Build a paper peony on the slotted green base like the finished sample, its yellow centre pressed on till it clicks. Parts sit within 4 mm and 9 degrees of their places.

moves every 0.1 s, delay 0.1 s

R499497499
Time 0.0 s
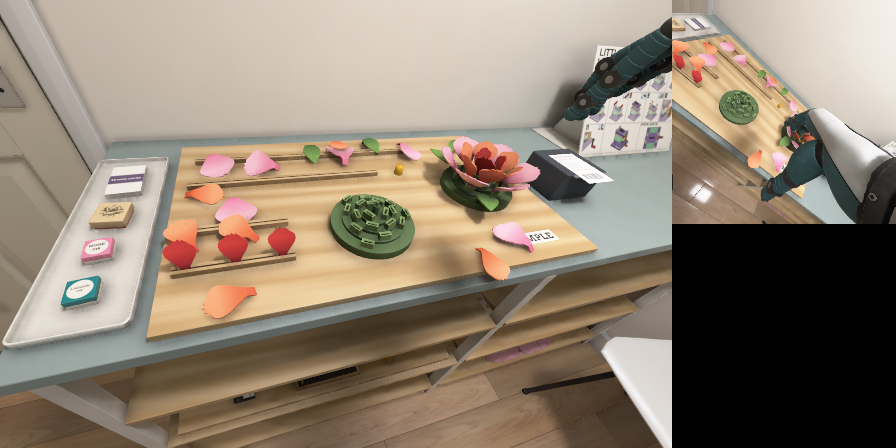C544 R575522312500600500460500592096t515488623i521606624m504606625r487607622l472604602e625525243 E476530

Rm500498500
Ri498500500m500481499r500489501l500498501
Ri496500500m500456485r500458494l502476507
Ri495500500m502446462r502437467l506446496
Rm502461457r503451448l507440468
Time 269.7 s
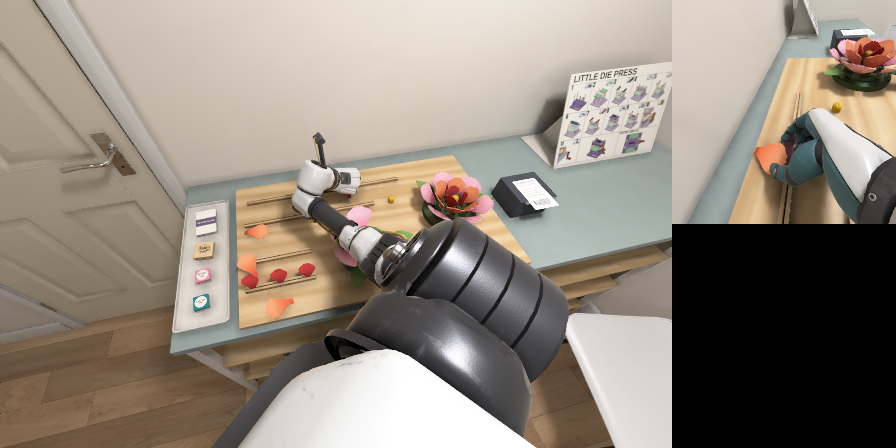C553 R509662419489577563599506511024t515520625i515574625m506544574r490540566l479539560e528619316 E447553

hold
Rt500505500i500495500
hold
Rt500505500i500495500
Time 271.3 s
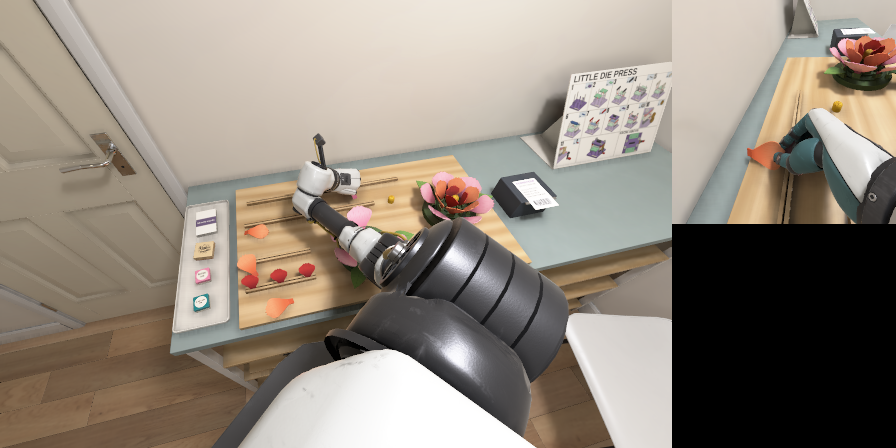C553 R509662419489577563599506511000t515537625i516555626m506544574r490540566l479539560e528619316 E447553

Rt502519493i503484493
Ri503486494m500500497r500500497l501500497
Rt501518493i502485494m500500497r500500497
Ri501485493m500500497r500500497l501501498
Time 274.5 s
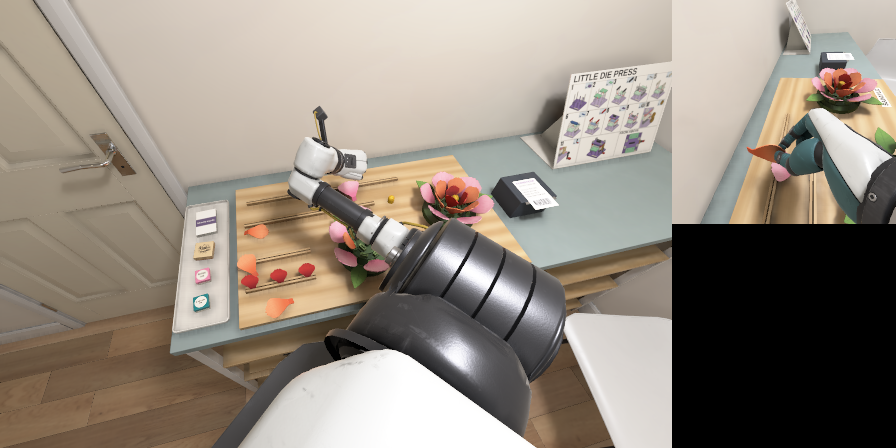C553 R511637409489577563599506511000t515540624i517552625m506545564r490543556l478542551e542616317 E447553

hold
B496500500
B483498499
B469497499
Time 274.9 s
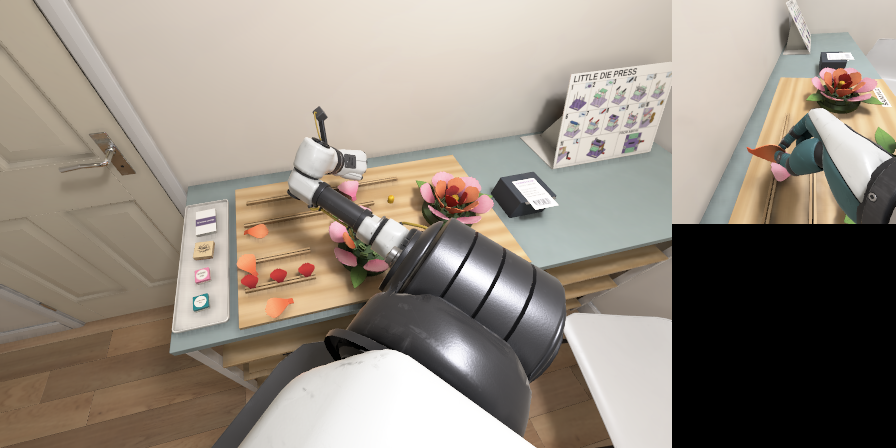C553 R511638409489577563599505511000t515540624i517552625m506545564r490543556l478542551e544616316 E447553

B461496499
B464497499
B476498499
hold
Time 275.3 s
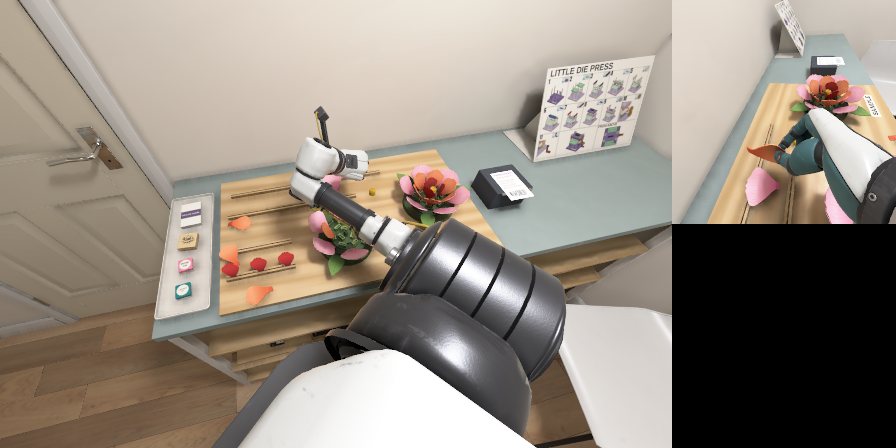C552 R509636410488576563599507511000t515540624i517552625m506545564r490543556l478542551e539616319 E447553

hold
R490502505500501499500
hold
hold
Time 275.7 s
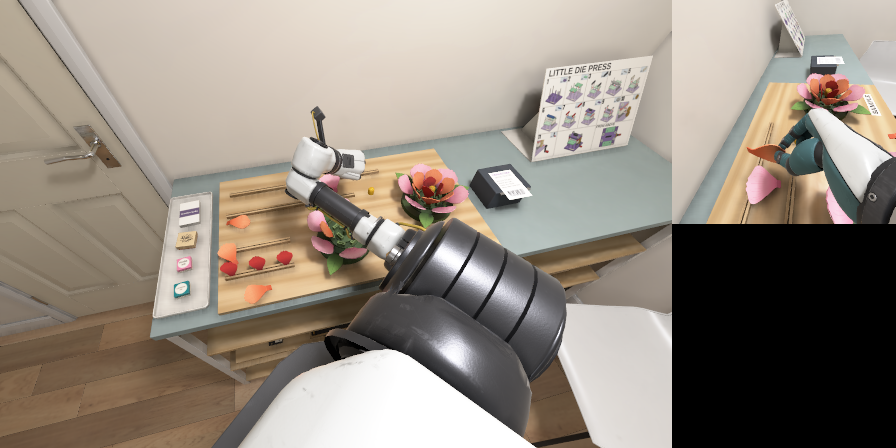C553 R511638409489577563599506510000t515540624i517552625m506545564r490543556l478542551e543617316 E447553

hold
hold
hold
hold
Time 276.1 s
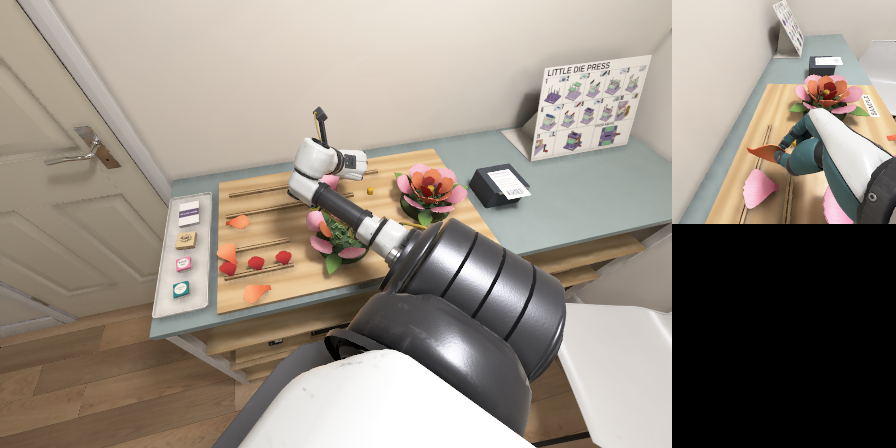C553 R510637409489576563599506510000t515540624i517552625m506545564r490543556l478542551e541616318 E447553

hold
hold
R498497496497493495500
R496495492494486489500
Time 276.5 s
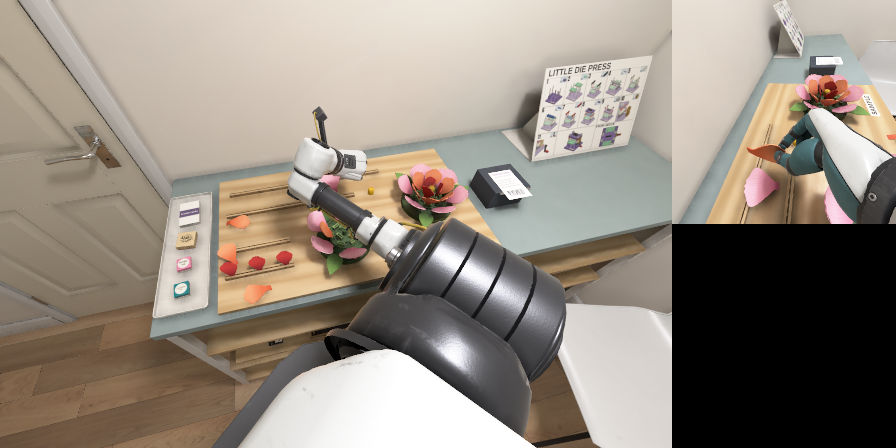C553 R510637409489578562599504513000t515540624i517552625m506545564r490543556l478542551e542616317 E447553

R494493489492480485500
R492493487491477483500
R491492487490476481500
R490493487490476481500
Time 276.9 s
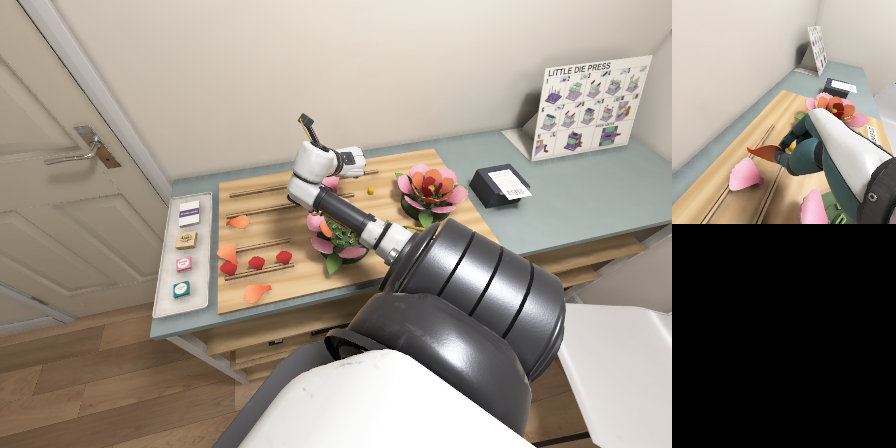C553 R508635404491587548589485543000t515540624i517552625m506545564r490543556l478542551e545617315 E447553

R490493487490476481500
R490493487490476481500
R491494486491476481500
R490494486491475482500
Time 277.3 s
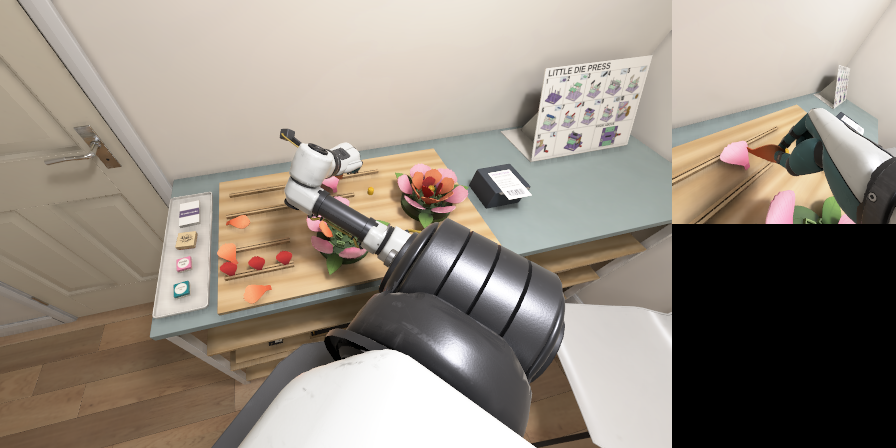C553 R504633398502594534563472572000t515540624i517552625m506545564r490543556l478542551e546618313 E447553

R490494485491475482500
R490494485491476481500
R491495485491476481500
R490495485491475481500
